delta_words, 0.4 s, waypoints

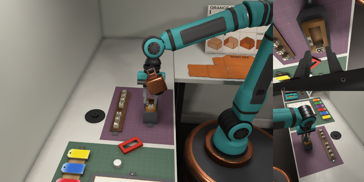R 51 631 808, -4 95 -32, 99 0 -11, 32. Camera 735, -1 58 81, 100 1 0

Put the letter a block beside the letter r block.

R left 109 down 6 away 70 tipaway 0
